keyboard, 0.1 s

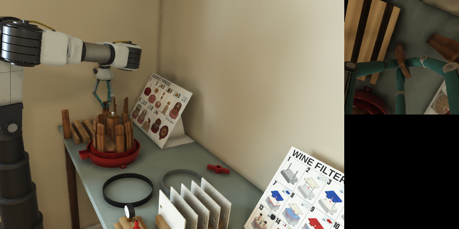R -319 544 1441, 0 100 -1, 94 0 34, 8, tips 0 -10 199, 11 7 200, -8 2 198. Base. Camera 674, 2 37 93, 100 -6 0

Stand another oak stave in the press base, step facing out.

> r13 s1 e1 x8 middle -2 2 1
